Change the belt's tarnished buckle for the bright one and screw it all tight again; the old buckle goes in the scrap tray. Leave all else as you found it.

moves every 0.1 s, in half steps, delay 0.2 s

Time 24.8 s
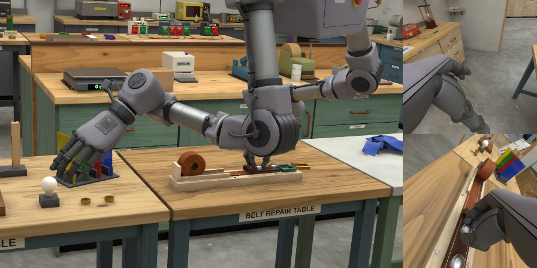C516 R558660746500600502408500461016t516531624i522562626m505561625r488543556l472540551e624573699 L438612581456587521544500590096t515512623i526395624m505394625r484394622l460398603e541582554

R500500500498384498500
R500502500498384498500
R498500500498382498500
R498500500499386496500
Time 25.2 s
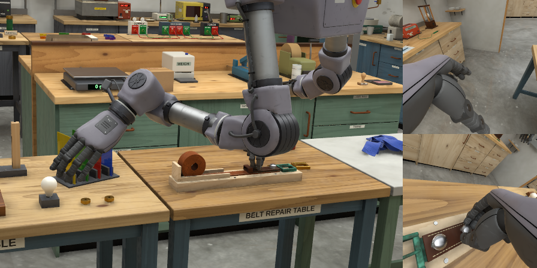C516 R558660746499600501466501406016t516531624i522562626m505561625r488543556l472540551e602575708 L438612582456587521544500590096t515512623i526395624m505394625r484394622l460398603e541582554

R498500500501394496500
R498500500500412498500
R498500500498444498500i499492497m500495498l500501500
R498500500498474498500
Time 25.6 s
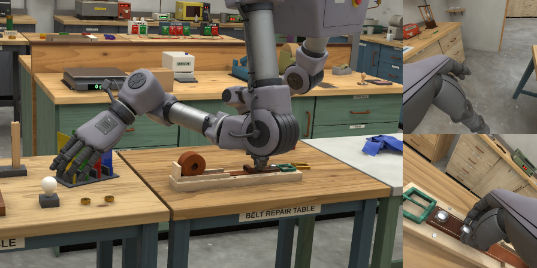C516 R558659747499600501541501409016t516531624i522562626m505561625r488543556l472540551e581577706 L438612581456587521544500590096t515512623i526395624m505394625r484394622l460398603e541582554

hold
R498500498
hold
Rt499510497i500493498
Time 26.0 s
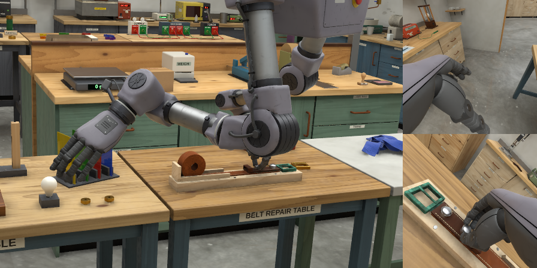C516 R558659747500600500557500418016t516531624i522562625m505561625r488543556l472541551e577577704 L438612581456587521544500590096t515512623i526395624m505394625r484394622l460398603e541582554

Rt499505499i500497499m500498499
R498498500t501500500i500501500m500501500
R498496500t500499500
R500496500m500501500
R502494500500518500500t500499500i500501500m500501500
R502490500500544500500t500498500m500502500
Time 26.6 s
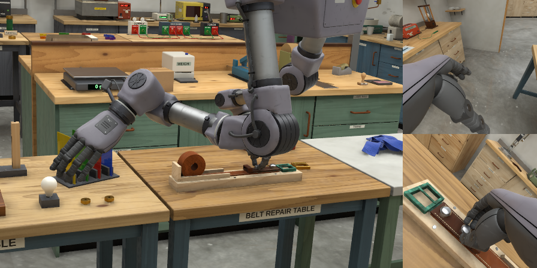C516 R558659746500600500557500418019t516529624i522564626m505563625r488543556l472541551e577577703 L438612581456587521544500590096t515512623i526395624m505394625r484394622l460398603e541582554

R504488501500572500500t500495500i501505500m500506500r500499501l500500501
R504492501500598500500i501505500m500506500r500498505l500499504
R504496499500612500500r500497506l501497505
R502498498500614502500i500502500r500498506l501498506
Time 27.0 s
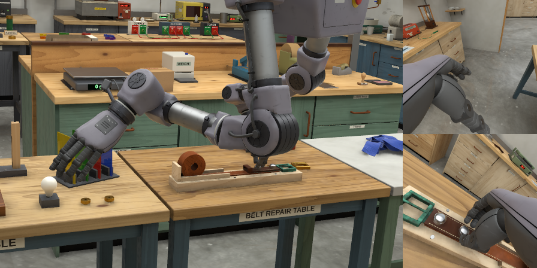C516 R558657746500600501523501403026t516526624i522567625m505567625r488543556l472541552e582577706 L438612581456587521544500590096t515512623i526395624m505394625r484394622l460398603e541582554

R500500498500616502500t499499500r500499505
R502500498500618502500r500500504l500500503
R502500498499616504500
R501500496499616504500
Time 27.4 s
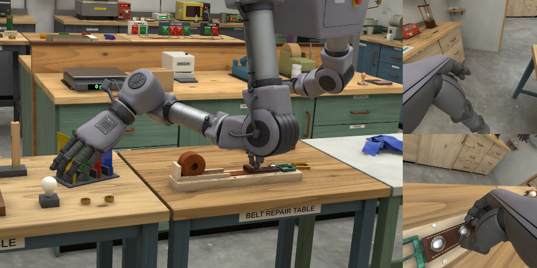C516 R558657746502600501437502422031t515524624i522570625m505569625r489540565l473538558e610574707 L438612581456587522544500590096t515512623i526395624m505394625r484394622l460398603e541582554

R501500496500614502500
R498500498502612502500
R498500498502608502500
R498500498502602502500
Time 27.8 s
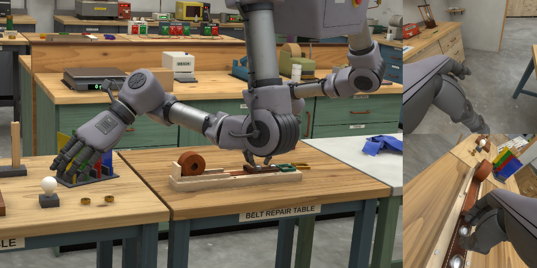C516 R558657746502600499402502482031t515524624i522570625m505570625r489540566l473538559e626571700 L438612581456587521544500590096t515512623i526395624m505394625r484394622l460398603e541582554

R498500500504600503500
R496500499504596501500
R496500499504596501500
R496500499502598500500
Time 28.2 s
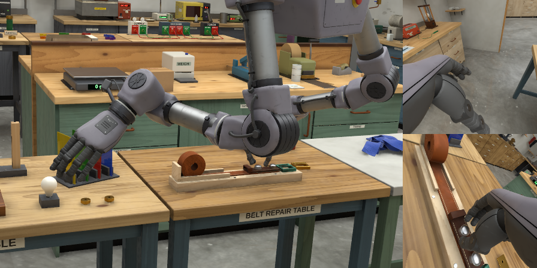C516 R558657746500600499415501552031t515524624i522570625m505570625r489540566l473538559e630575683 L438612581456587521544500590096t515512623i526395624m505394625r484394622l460398603e541582554

R498500500502602500500
R498500502502606498500
R498500502502612498500
R498500502502616498500
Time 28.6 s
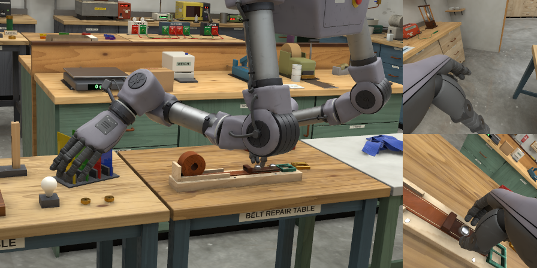C516 R558657746499600499469501595031t515524624i522570625m505570625r489540566l473538559e621581669 L438612581456587521544500590096t515512623i526395624m505394625r484394622l460398603e541582554

R498500502502616498500
R498498502501616496500
R498498502501616496500
R499498504500618498500
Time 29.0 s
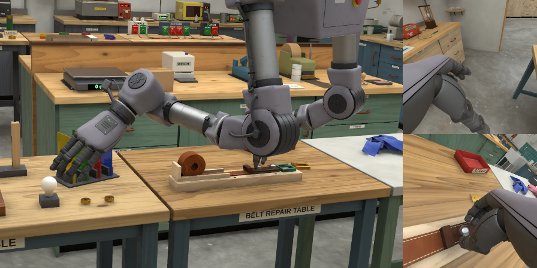C516 R557657746499600500547501588031t515524624i522570625m505570625r489540566l473538559e603586666 L438612581456587521544500590096t515512623i526395624m505394625r484394622l460398603e541582554

R500500502500616498500
R502502502498616498500
R500506502498616498500
R502506502498608498500
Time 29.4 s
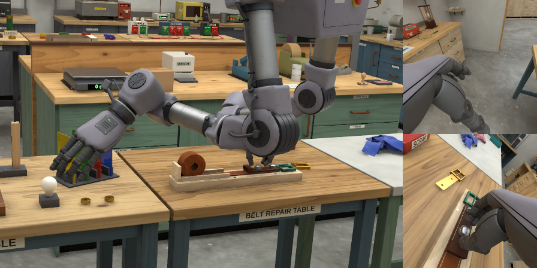C516 R557657746499600501597501526031t515524624i522570625m505570625r489540566l473538559e585586677 L438612581456587521544500590096t515512623i526395624m505394625r484394622l460398603e541582554

R504506501498588500500
R502504500498560500500
R502502500496528499500
R498500500498508500500
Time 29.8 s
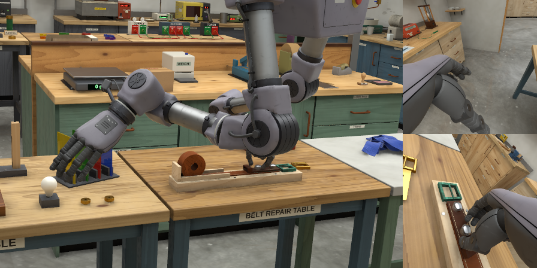C516 R558659747500600501589501454031t515524624i522570625m505570625r489540566l473538559e575581695 L438612582456587521544500590096t515512623i526395624m505394625r484394622l460398603e541582554

hold
hold
R502504500t500504500i500496500m500496500
R502508500t500505500i499494500m500495500
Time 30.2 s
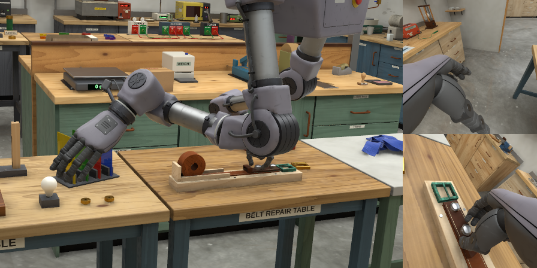C516 R557659747500600500587500451031t515524624i522570625m505570625r489540566l473538559e575580696 L438612581456587521544500590096t515512623i526395624m505394625r484394622l460398603e541582554

Rt500505500m500495500
Rt500505500i499494500m500495500
Rt500504500i499494500m500495500
Rt501500500i500498500m500499500
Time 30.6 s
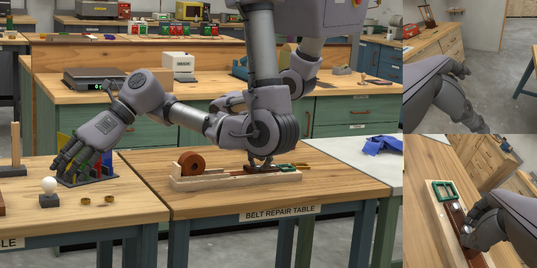C516 R558660747500600500587500451020t515529624i522564626m505564626r489540566l473538559e574580696 L438612581456587521544500590096t515512623i526395624m505394625r484394622l460398603e541582554

Rt501505498i500497498m500498498
R498500500500496500500t501511497i500495498m500496498r500500497l500500497
R498500500500472500500t501511497m500495498
R498500500500444500500t501508498r500500497
R500500498500416500500r500500497l500500498
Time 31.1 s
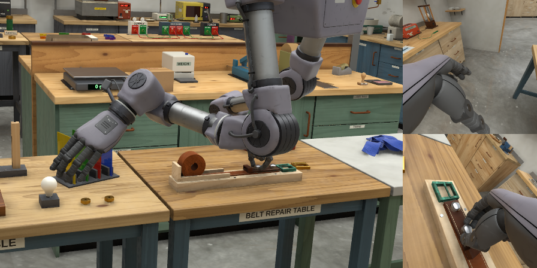C516 R558660747500600500588500452018t515530624i522563625m505563625r489540565l473538558e574580696 L438612581456587521544500590096t515512623i526395624m505394625r484394622l460398603e541582554

R500500498500398500500t500508498l500500498
R498500498500388500500t499509497i500494498r500500497l500500498
R498500498500384500500t499511497i499493498m500495498r500501497l500501498
R500500498502386500500l500501498
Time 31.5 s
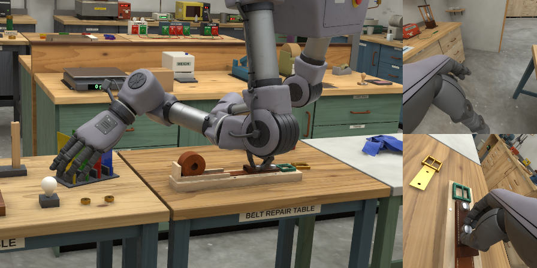C516 R557660747500600500600500503017t516531624i522563626m505562625r489540561l473538555e578584685 L438612581456587521544500590096t515512623i526395624m505394625r484394622l460398603e541582554

R500500498502384500500r500501498l500501498
R501500496502382500500r500501498l500501498
R503500496502382500500
R503500496502384502500
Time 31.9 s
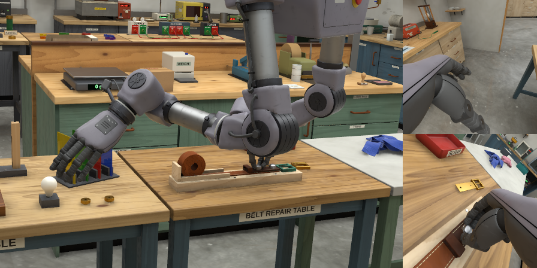C516 R557660746500600499566500575016t515531624i522562626m505562625r488541558l473539553e593586670 L438612581456587521544500590096t515512623i526395624m505394625r484394622l460398603e541582554

R502500498500386502500
R502500498500388502500
R502500498500398502500
R504500501500402502500
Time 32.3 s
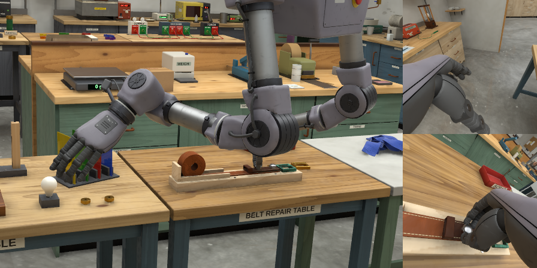C516 R557660746501600500489500599016t515531624i522562626m505562625r488542556l472540551e613583666 L438612581456587521544500590096t515512623i526395624m505394625r484394622l460398603e541582554

R504500501500406502500
R504500501498406502500
R504500501498406500500
R504500503498408500500
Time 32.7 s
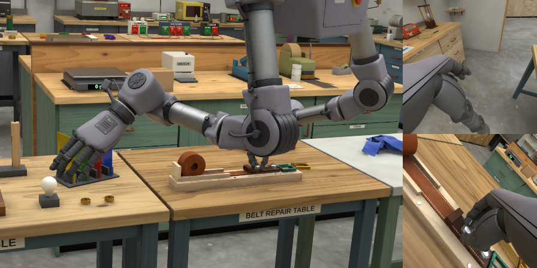C516 R558660746501600501427500568016t515531624i522562626m505562625r488542556l472540551e625579675 L438612581456587521544500590096t515512623i526395624m505394625r484394622l460398603e541582554

R504500503498402502500
R502498502498396502500
R502498502498390502500
R500498502496388499500
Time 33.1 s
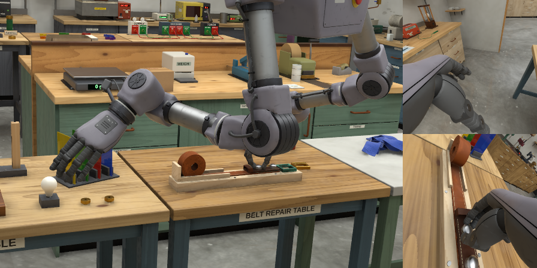C516 R558660746501600501400501508016t515531624i522562626m505562625r488542556l472540551e629573692 L438612581456587521544500590096t515512623i526395624m505394625r484394622l460398603e541582554

R500500502496382499500
R500500502496384499500
R500500500498384498500
R500500500498382498500
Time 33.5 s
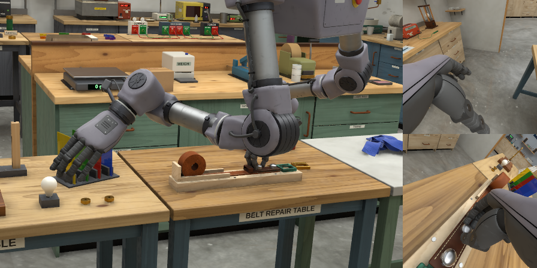C516 R558660746500600501425501434016t515531624i522563626m505561625r488542556l472540551e614574705 L438612581456587521544500590096t515512623i526395624m505394625r484394622l460398603e541582554

R498500500499384496500
R498498502499382496500
R498498500501394496500
R496498499500412498500
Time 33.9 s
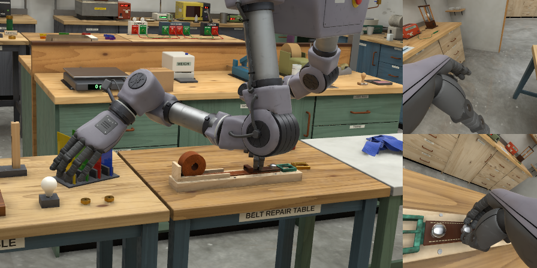C516 R558660747499600501496501400016t515531624i522562626m505562625r488542556l472540551e590576709 L438612582456587521544500590096t515512623i526395624m505394625r484394622l460398603e541582554

R498498500498442498500
R498500500498472498500
hold
hold
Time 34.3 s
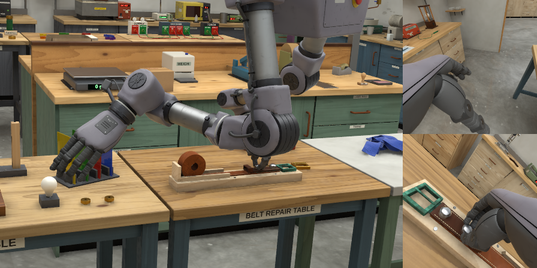C516 R558660747499600500555500416016t515531624i522562626m505562625r488542556l472540551e577577704 L438612581456587521544500590096t515512623i526395624m505394625r484394622l460398603e541582554

Rt500510497r500501499
R500498500t500505499i500497499m500498499
R500496500t500499500i500501500m500501500r500499500
R500494500r500499501
R500494500500504500500
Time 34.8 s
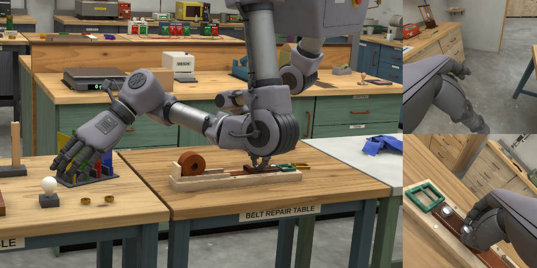C516 R558659747500600500557500418017t515531624i522563626m505562625r488543555l472540551e576577704 L438612581456587521544500590096t515512623i526395624m505394625r484394622l460398603e541582554

R500492500500528500500t500499500i500501500m500501500
R502490500500556500500t500498500i500502500m500502500
R504490503500584500500t500495500i501506500m500506500r500500501l500500501
R502494500500604500500r500499505l500499504
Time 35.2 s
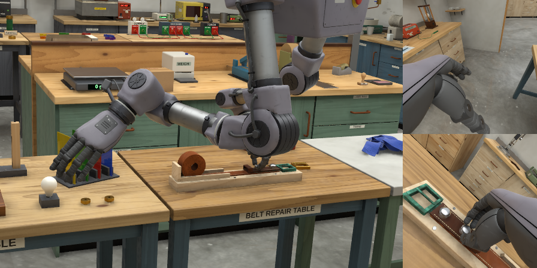C516 R558658746500600500551500414019t515530624i522564626m505563625r488542556l472540551e578577704 L438612581456587521544500590096t515512623i526395624m505394625r484394622l460398603e541582554

R502496498500614500500t500497500r500499505l501498505
R503498496500618502500r500499506l500498505
R503500496500616502500r500499505l500499504
R502500498499616504500
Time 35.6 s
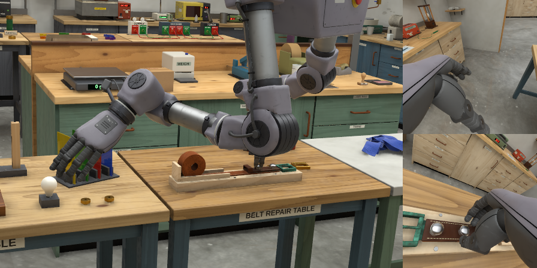C516 R558657747501600501485501401029t515525624i522570626m505569625r489541560l473538555e594576709 L438612581456587522544500590096t515512623i526395624m505394625r484394622l460398603e541582554

R500500498499616504500r500500502
R500500498500618502500l500500501
R499500496500614502500
R498500498502612502500
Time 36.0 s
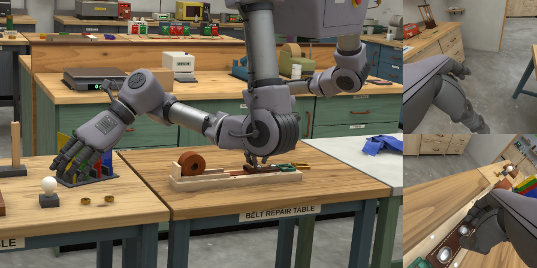C516 R558657747501600500418501443030t515525624i523570626m505569625r489540565l473537559e618573705 L438612581456587522544500590096t515512623i526395624m505394625r484394622l460398603e541582554

R498500498502606502500
R496498499504602503500
R496498499504598503500
R496498497504596503500
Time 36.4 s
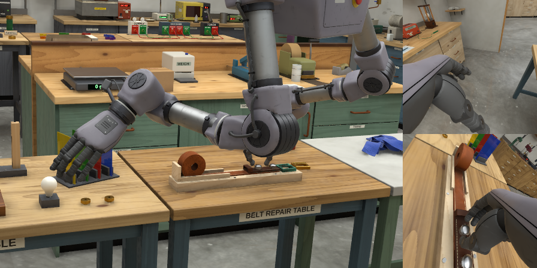C516 R558657746502600499402502517030t515524624i523570626m505569625r489540566l473537559e631572691 L438612581456587521544500590096t515512623i526395624m505394625r484394622l460398603e541582554

R496500497502598500500
R496502499502600500500
R496500501502602498500
R498500502502610498500
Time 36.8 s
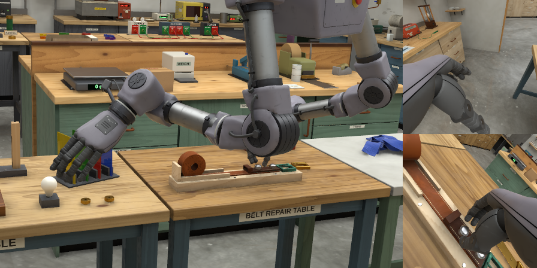C516 R558657746500600499436501577030t515524624i523570626m505569625r489540566l473537559e626578674 L438612581456587521544500590096t515512623i526395624m505394625r484394622l460398603e541582554

R498500502502616498500
R498500502502618498500
R497498504502618498500
R497498504502614498500
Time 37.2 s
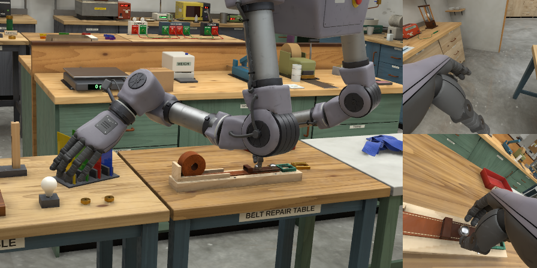C516 R558657746499600499517501599030t515524624i523570626m505569625r489540566l473537559e606585666 L438612581456587521544500590096t515512623i526395624m505394625r484394622l460398603e541582554

R500500502500618498500
R500500502498618498500
R500500502498616498500
R500502502498616498500
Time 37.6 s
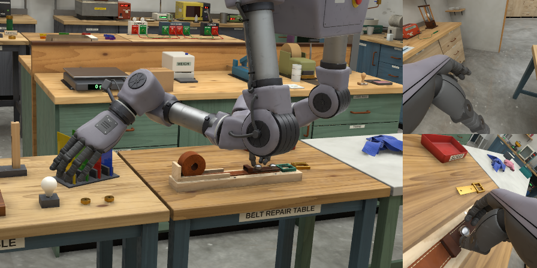C516 R558657746499600500583501555030t515524624i523570626m505569625r489540566l473537559e587586675 L438612581456587521544500590096t515512623i526395624m505394625r484394622l460398603e541582554

R502506500498616498500
R502508502498602498500
R502508502498580498500
R502504500498548500500
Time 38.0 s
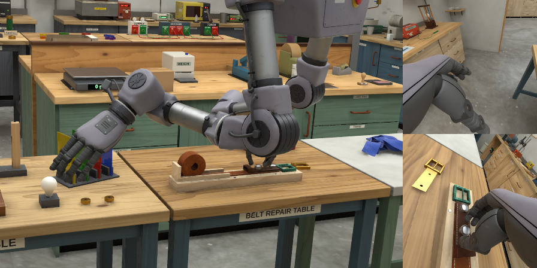C516 R557658747499600501599501488030t515524624i523570626m505569625r489540566l473537559e578583688 L438612581456587521544500590096t515512623i526395624m505394625r484394622l460398603e541582554

R500500500498520500500
R500500498
hold
Rt500501500i500497500m500499500
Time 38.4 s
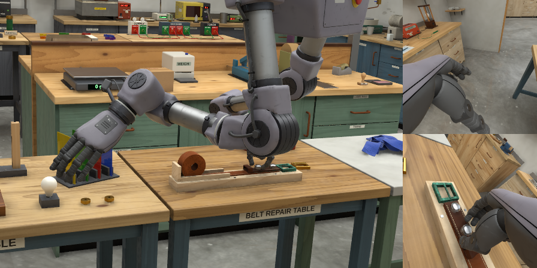C516 R558659747500600500587500451030t515524624i523570626m505569625r489540566l473537559e574580696 L438612581456587521544500590096t515512623i526395624m505394625r484394622l460398603e541582554

R500502500t500504500i499494500m500495500
R500506500i499494499
Rt500504500i499493499m500495500
R500502500t500503500i499494500m500495500
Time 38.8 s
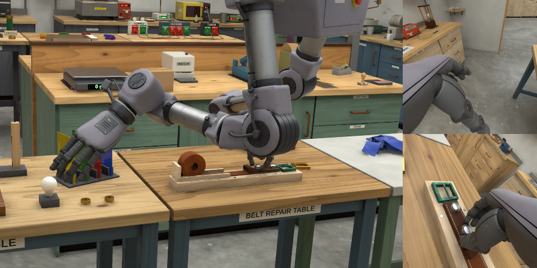C516 R558659747500600500587500451024t515527624i522566626m505566625r489540566l473537559e574580696 L438612581456587521544500590096t515512623i526395624m505394625r484394622l460398603e541582554

Rt500504500i500501500m500495500
Rt500501500i500499500m500499500
Rt501506498i500497498m500498498r500500499l500500499
R500502500500498500500t501508497i500494498m500496497r500500497l500500497
R498502500500476500500t501508498m500496498
R498500500500448500500m500496499r500500497l500500497
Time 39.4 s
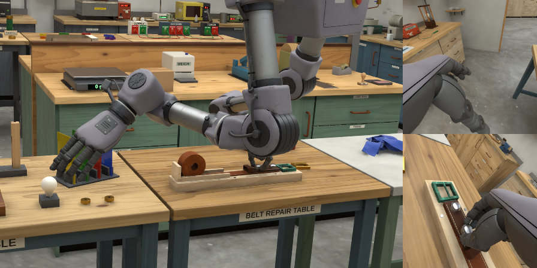C516 R558660747500600500587500451018t515529624i522563625m505563626r489540566l473537559e574580696 L438612581456587521544500590096t515512623i526395624m505394625r484394622l460398603e541582554

R498500498502418502500r500500497l500500498
R498500498502398502500t500509498i499494499m500495499l500500498
R498500498500388500500t500510498i499493499m500494498r500500497l500500498
R498500498500386498500t500511497i499492498l500501498
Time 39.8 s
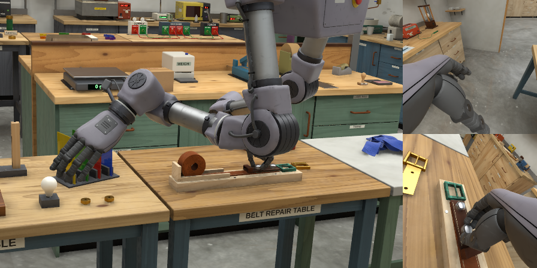C516 R558660747500600500599500483017t515530624i522562625m505562625r489540562l473537555e576582690 L438612581456587521544500590096t515512623i526395624m505394625r484394622l460398603e541582554

R498502498502384500500r500501497l500501498
R501502496502382500500l500501498
R501500496502384500500r500501498
R501500496500386502500
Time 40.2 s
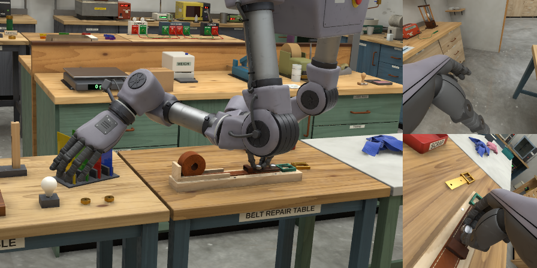C516 R557660747500600499574500567016t515531624i522562626m505562625r488541558l473538553e593586671 L438612581456587521544500590096t515512623i526395624m505394625r484394622l460398603e541582554

R503502496500386502500r500501499l500501499
R502500498500382502500
R502500498502388502500
R504500499500394502500
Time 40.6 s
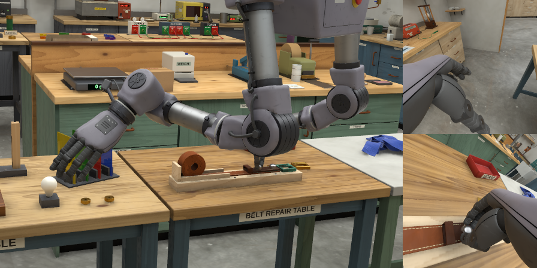C516 R557660746501600499512501599016t515531624i522562625m505562625r488542556l473539551e608585666 L438612581456587521544500590096t515512623i526395624m505394625r484394622l460398603e541582554

R504500499500400502500
R504500501500404502500
R504502501500406502500
R504500501498408502500
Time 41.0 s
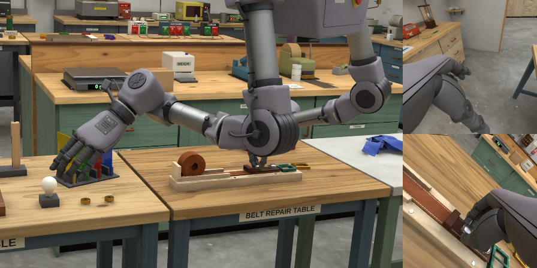C516 R558660746501600500434500575016t515530624i522562625m505562625r488542556l472540551e625579675 L438612581456587521544500590096t515512623i526395624m505394625r484394622l460398603e541582554

R504500501498408500500
R504500503498404500500
R502500502498398500500
R502498502496390501500
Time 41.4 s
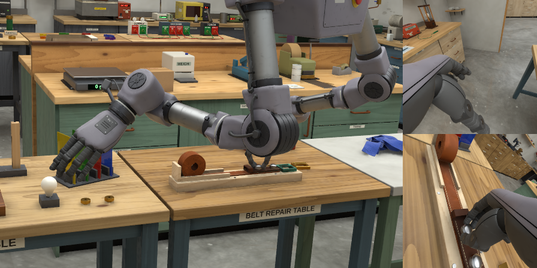C516 R558660746501600501404500526016t515530624i522562625m505562625r488542556l472540551e629574687 L438612581456587521544500590096t515512623i526395624m505394625r484394622l460398603e541582554

R502498502496384501500
R502500502498384500500
R500500502498386500500
R500500502498384498500
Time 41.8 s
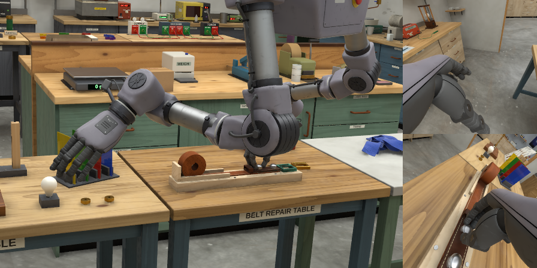C516 R558659746500600501412500452016t516530624i522562625m505561625r488542556l472540551e620573703 L438612581456587521544500590096t515512623i526395624m505394625r484394622l460398603e541582554

R500500502498384498500t499511497r500501500l500501500
R498500502499382496500
R498498502499384496500
R496498501499392496500
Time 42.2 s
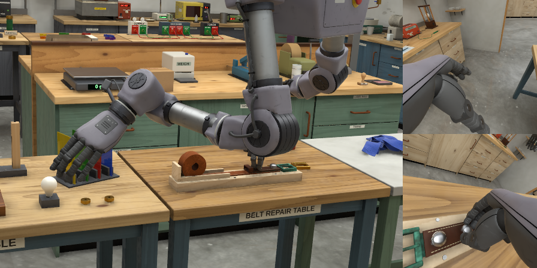C516 R558660747499600501474501403016t515530624i522562625m505561625r488543556l472540551e596575709 L438612581456587521544500590096t515512623i526395624m505394625r484394622l460398603e541582554

R496498499500412498500
R496498499500440498500
R496500499500470498500
hold
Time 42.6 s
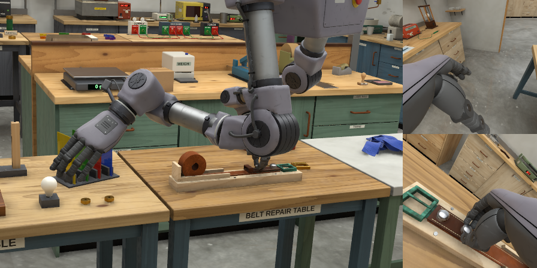C516 R558659747499600500546500411016t515531624i522562625m505562625r488543556l472540551e579577705 L438612581456587521544500590096t515512623i526395624m505394625r484394622l460398603e541582554

hold
R498498500t500508498i500494499m500496499
R498496500t500503499i500498499m500499499
R498496500t500499500i500500499m500500499
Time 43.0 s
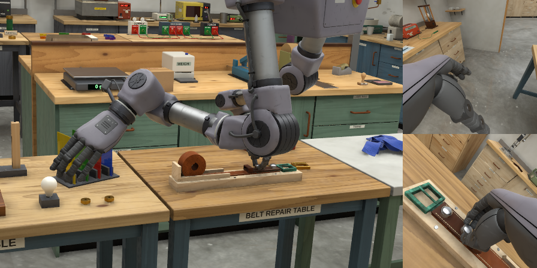C516 R558659747500600500557500418016t515531624i522562625m505562625r488543556l472540551e576577704 L438612581456587521544500590096t515512623i526395624m505394625r484394622l460398603e541582554

R498494500500504500500i500501500m500501500
R500490500500528500500t500499500
R502488500500556500500t500499500i500501500m500501500
R504490503500584500500t500497500i500503500m500503500
